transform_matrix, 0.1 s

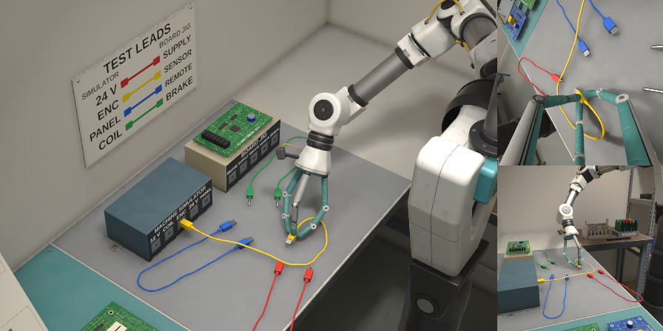R 403 -141 27, -11 56 -82, 14 -81 -57, 7, tips 0 -4 197, 13 6 199, -10 4 199. Base. Camera -284 1001 1407, 44 -61 -66, -81 -59 1
matrix: 0.984 0.143 -0.105 0.403 0.178 -0.806 0.565 -0.141 -0.004 -0.575 -0.818 0.027; gripper: 0.007; thumb: 0.000 -0.004 0.197; index: 0.013 0.006 0.199; middle: -0.010 0.004 0.199
base: 0.000 0.000 0.000

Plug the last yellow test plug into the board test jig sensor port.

matrix: 1.000 0.016 0.000 0.418 0.013 -0.801 0.598 -0.163 0.009 -0.598 -0.801 0.059; gripper: 0.009; thumb: 0.000 0.003 0.194; index: -0.013 -0.004 0.188; middle: 0.016 -0.005 0.188
